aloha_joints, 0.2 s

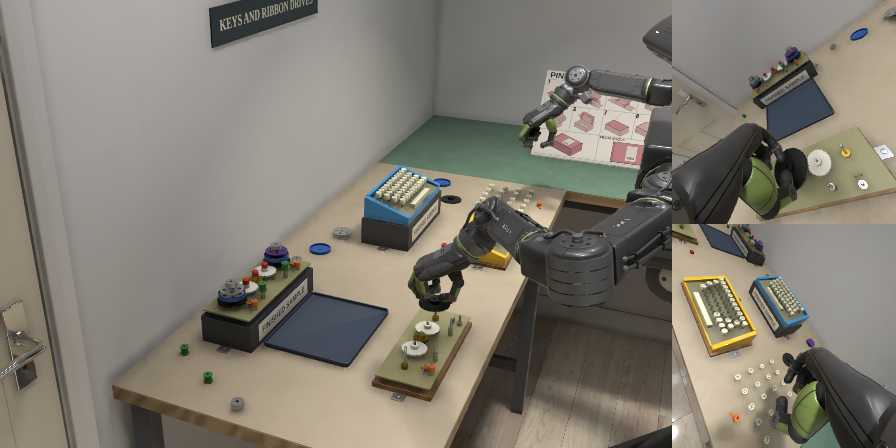R joints 88 97 -87 84 118 -65 -50, 384 -559 995, 1 0 -100, 86 50 1, 10, tips 17 29 106, 17 65 108, 6 43 74, -10 40 66, -21 39 59. L joints 89 73 -100 131 46 -71 78, 425 284 937, -1 -1 -100, -98 -19 1, 6, tips 18 -32 107, 18 -60 108, 7 -45 62, -10 -43 56, -22 -41 51. Torso joints 425. Base. Camera 87 1541 1687, 36 -84 -41, -92 -40 0
[1.549, 1.276, -1.745, 2.282, 0.809, -1.235, 1.362, 0.06, 0.018, -0.032, 0.107, 0.018, -0.060, 0.108, 0.007, -0.045, 0.062, -0.010, -0.043, 0.056, -0.022, -0.041, 0.051, 1.538, 1.699, -1.521, 1.465, 2.052, -1.131, -0.869, 0.10, 0.017, 0.029, 0.106, 0.017, 0.065, 0.108, 0.006, 0.043, 0.074, -0.010, 0.040, 0.066, -0.021, 0.039, 0.059, 0.425, 0.000, 0.000, 0.000]

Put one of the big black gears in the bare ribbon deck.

[1.531, 1.391, -1.733, 2.196, 0.847, -1.106, 1.203, 0.00, 0.018, -0.035, 0.104, 0.019, -0.054, 0.105, 0.007, -0.045, 0.063, -0.010, -0.043, 0.056, -0.021, -0.041, 0.051, 1.538, 1.699, -1.520, 1.465, 2.052, -1.131, -0.868, 0.11, 0.017, 0.029, 0.106, 0.017, 0.065, 0.107, 0.006, 0.044, 0.074, -0.010, 0.040, 0.066, -0.021, 0.039, 0.059, 0.425, 0.000, 0.000, 0.000]
